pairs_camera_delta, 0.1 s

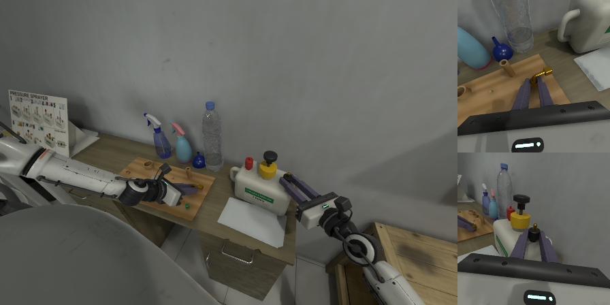R 203 95 583, -36 -46 81, 93 -23 28, 29. L -153 150 698, 43 16 89, 80 38 -46, 20. Base. Head 36 40. Camera 594, 0 -77 -64

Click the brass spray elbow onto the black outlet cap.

R: position x=+0 y=+0 z=+0 rotation rx=+0.0 ry=+0.0 rz=+0.1 grip=-28 | L: position x=+0 y=-4 z=-3 grip=-20 | base forward=+0 left=+0 turn_left=+0.0 | head pan=-0.1 tilt=+0.0
